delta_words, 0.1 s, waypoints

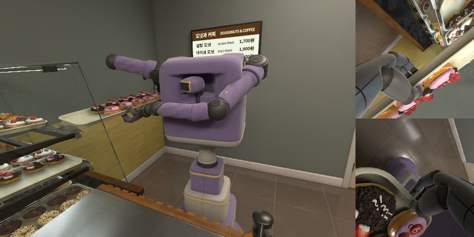R -161 227 1311, -12 57 -81, 52 73 44, 0, tips 16 35 105, 26 51 105, 7 51 105. L -294 241 980, -79 -38 48, 31 -92 -22, 18, tips 17 -29 103, 26 -63 106, 7 -63 106. Camera 1422, -2 29 96, 100 6 0

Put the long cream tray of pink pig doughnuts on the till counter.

R left 1 up 2 away 1 tipaway 0 close 1t502527486i500480488m500489495 L up 6 tipaway 1 tipleft 2 close 15t502479492i500527488m500517494
